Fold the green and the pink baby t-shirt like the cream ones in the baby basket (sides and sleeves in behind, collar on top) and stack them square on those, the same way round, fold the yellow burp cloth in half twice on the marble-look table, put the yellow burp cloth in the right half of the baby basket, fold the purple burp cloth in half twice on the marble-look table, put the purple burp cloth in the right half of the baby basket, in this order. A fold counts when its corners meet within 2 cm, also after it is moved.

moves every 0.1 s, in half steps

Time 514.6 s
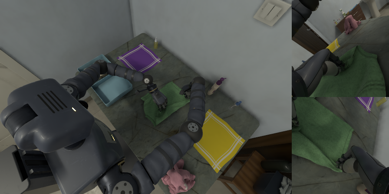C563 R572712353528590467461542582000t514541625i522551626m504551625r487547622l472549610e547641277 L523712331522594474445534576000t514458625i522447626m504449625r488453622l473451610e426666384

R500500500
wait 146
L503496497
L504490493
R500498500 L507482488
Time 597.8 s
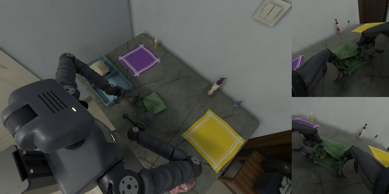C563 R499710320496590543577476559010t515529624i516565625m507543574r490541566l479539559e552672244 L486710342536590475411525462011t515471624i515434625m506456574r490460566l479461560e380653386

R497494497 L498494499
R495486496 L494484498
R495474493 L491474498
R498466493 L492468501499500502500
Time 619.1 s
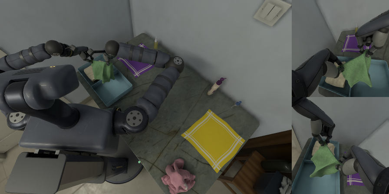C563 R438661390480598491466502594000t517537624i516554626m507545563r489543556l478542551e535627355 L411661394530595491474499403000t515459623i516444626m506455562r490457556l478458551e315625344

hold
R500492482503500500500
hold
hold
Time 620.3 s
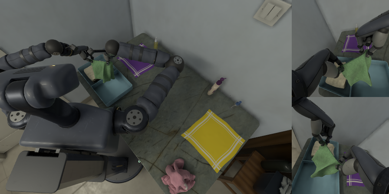C563 R438660389481598491466501594000t517537624i516554626m507545563r489543556l478542551e535627355 L411660393530595491474499403000t515459623i516444626m506455562r490457556l478458551e315625344

hold
L500500500
hold
hold
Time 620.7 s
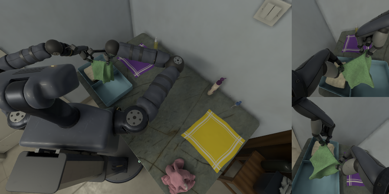C563 R438660389481598491466501594000t517537624i516554626m507545563r489543556l478542551e535627355 L411660393530595491474499403000t515459623i516444626m506455562r490457556l478458551e315625344

hold
hold
hold
hold
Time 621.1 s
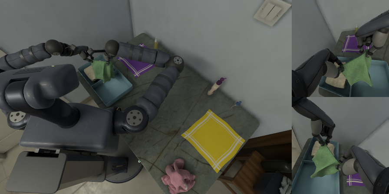C563 R438660389481598491466501594000t517537624i516554626m507545563r489543556l478542551e535627355 L411660393530595491474499403000t515459623i516444626m506455562r490457556l478458551e315625344

hold
hold
hold
hold
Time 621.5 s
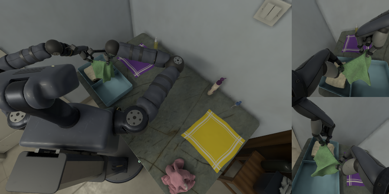C563 R438660389481598491466501594000t517537624i516554626m507545563r489543556l478542551e535627355 L411660393530595491474499403000t515459623i516444626m506455562r490457556l478458551e315625344

hold
hold
hold
hold
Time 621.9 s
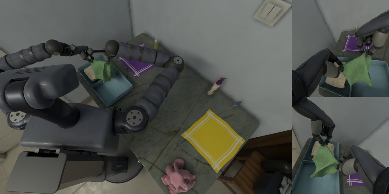C563 R438660389481598491466501594000t517537624i516554626m507545563r489543556l478542551e535627355 L411660393530595491474499403000t515459623i516444626m506455562r490457556l478458551e315625344

hold
hold
hold
hold
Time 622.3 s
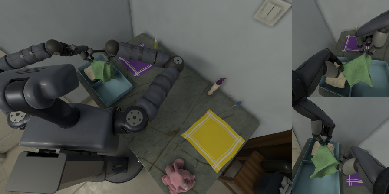C563 R438660389481598491466501594000t517537624i516554626m507545563r489543556l478542551e535627355 L411660393530595491474499403000t515459623i516444626m506455562r490457556l478458551e315625344

hold
hold
hold
hold
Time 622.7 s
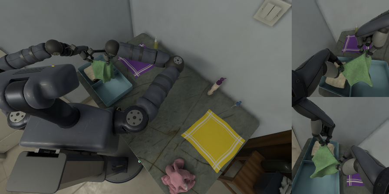C563 R438660389481598491466501594000t517537624i516554626m507545563r489543556l478542551e535627355 L411660393530595491474499403000t515459623i516444626m506455562r490457556l478458551e315625344

hold
hold
hold
hold
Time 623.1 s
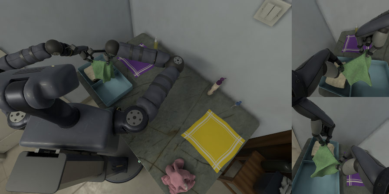C563 R438660389481598491466501594000t517537624i516554626m507545563r489543556l478542551e535627355 L411660393530595491474499403000t515459623i516444626m506455562r490457556l478458551e315625344

hold
hold
hold
hold
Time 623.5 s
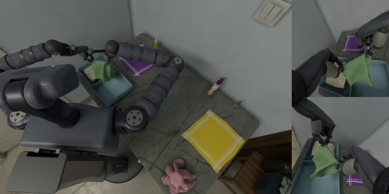C563 R438660389481598491466501594000t517537624i516554626m507545563r489543556l478542551e535627355 L411660393530595491474499403000t515459623i516444626m506455562r490457556l478458551e315625344

hold
hold
hold
hold
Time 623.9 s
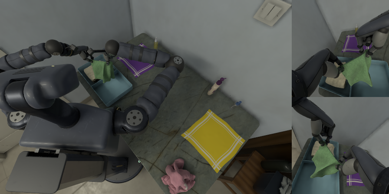C563 R438660389481598491466501594000t517537624i516554626m507545563r489543556l478542551e535627355 L411660393530595491474499403000t515459623i516444626m506455562r490457556l478458551e315625344

hold
hold
R500500506500502500500 L501500508500502500500
R500498513501506498500 L500498518501506498500
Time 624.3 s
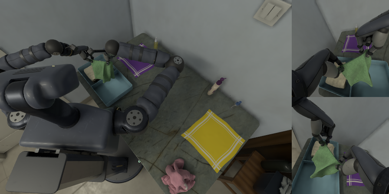C563 R438660390480598492466501594000t517537624i516554626m507545563r489543556l478542551e534627355 L412660394530595491473499404000t515459623i516444626m506455562r490457556l478458551e316626344

R498498521501510498500 L498498530501510498500
R497496529501512498500 L498500540501512498500
R497496534503514497500i510455470 L500500550504514498500
R500498537505516497500 L503498555505516497500
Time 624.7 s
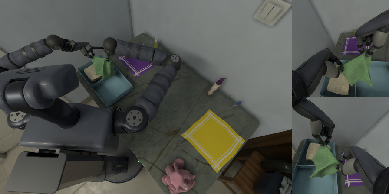C563 R437660396482598495475500597000t517537624i516554626m507545563r489543556l478542551e531626357 L411660402530595490464501407000t515459623i516444626m506455562r490457556l478458551e318627346

R501498540504516498500 L505498556504516495500
R501498540504516498500t504540477 L506500555503516497500
R502498538504516498500 L506500555504516498500
R502498538504518498500e489498507 L506500555505516497500e528504523
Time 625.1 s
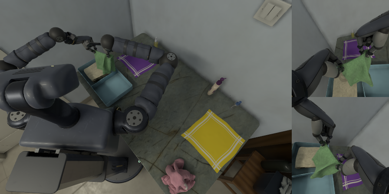C563 R437659405483598500487498599000t517538624i516554626m507545563r489543556l478542551e527626359 L413660415531594488453504412000t515459623i516444627m506455562r490457556l478458551e323629351

R502498538504518495500e478490510 L507498553505516497500
R503498539504516495500e479486509 L510498553504518498500i510545471
R505498538504516498500e477492509 L510500553504518498500
R506500536504518498500e479500509 L513502553505516497500
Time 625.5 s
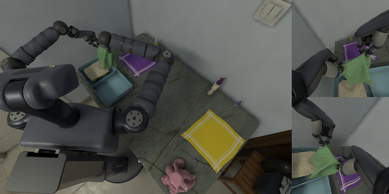C563 R438659414485599505500495600000t517538624i516554626m507545563r489543556l478542551e522624361 L415660427531594486441508419000t515458623i516444627m506455562r490457556l478458551e331631358

R506500539507518495500e477494509 L516500555507516495500
R508502541511516493500 L516500555510516495500
R508504543511516493500 L519502558511516493500
R509504545511518493500 L522502563512516492500
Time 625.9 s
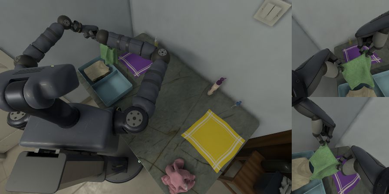C563 R440660424490599513513489598000t516538624i516554626m507545563r489543556l478542551e517623363 L419660439533593488432515428000t516458623i516444627m506455562r490457556l478458551e342634364

R511508543512518492500 L524508562514516493500
R511510540512516492500 L522508558514516493500
R509512533512516492500 L518510547512518492500
R508514525512516492500 L514514536512516492500
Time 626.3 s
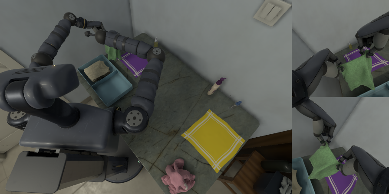C563 R442662433498598522525479595000t516538624i516555626m507545563r489543556l478542551e511624365 L424662452538592491424525440000t516458623i516444627m506455562r490457556l478458551e360635370

R508522515511512493500 L510522522511510493500
R506530508509508492500e490506502 L507530511510506495500
R503538503506504492500 L503538505508502494500
R502542501505500494500 L502542504505500494500
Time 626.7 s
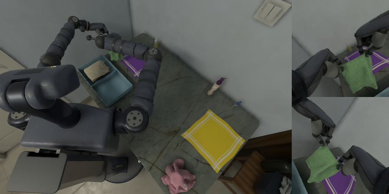C563 R444668436506596528530471591000t516538624i516555626m507545563r489543556l478542551e508626366 L426668455542591496423533446000t516458623i516444627m506455562r490457556l478458551e367639371

R500538500504498495500 L499538502504500495500
R500528500503500497500 L500526500
R501514498 L498512499503500500500
L500504500
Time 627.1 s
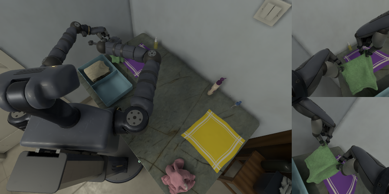C563 R444675436508595530529469591000t516538624i516555626m507545563r489543556l478542551e508630366 L426674455544590497423536447000t516458623i516443627m506455562r490457556l478458551e366644370

hold
hold
hold
hold
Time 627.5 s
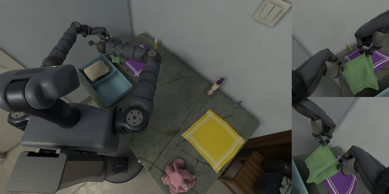C563 R444675436508595530529469591000t516538624i516555627m507545563r489543556l478542551e508630366 L426675456544590498423536447000t516458623i516443627m506455562r490457556l478458551e366644370

hold
hold
hold
hold
